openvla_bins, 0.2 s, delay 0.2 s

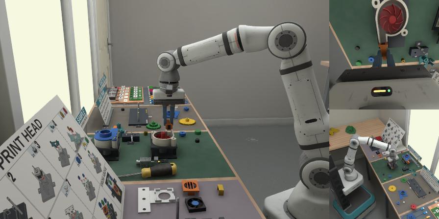R 13 46 1015, -1 95 31, -100 2 -9, 13. Camera 1244, 1 -95 -31

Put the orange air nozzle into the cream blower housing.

128 130 129 128 128 128 21
